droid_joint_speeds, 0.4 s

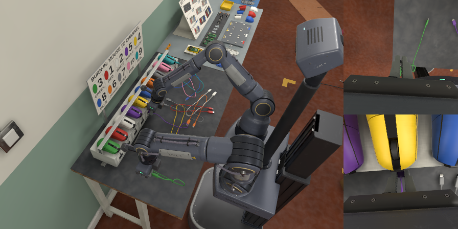R joints -9 55 7 80 -41 42 40, 596 -77 47, 23 3 -97, 1 -100 -3, 15. L joints -10 7 -21 99 -19 72 -5, 395 339 247, 0 1 -100, 0 -100 -1, 3. Torso joints 499. Base. Camera 156 714 1187, 23 -57 -79, -92 -40 2

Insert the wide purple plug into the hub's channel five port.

[-0.02, -0.05, -0.02, 0.10, -0.01, -0.05, 0.05, 1.00, 0.00, -0.01, 0.00, 0.01, 0.00, 0.00, 0.00, 1.00, 0.000, 0.001, 0.000, 0.001]
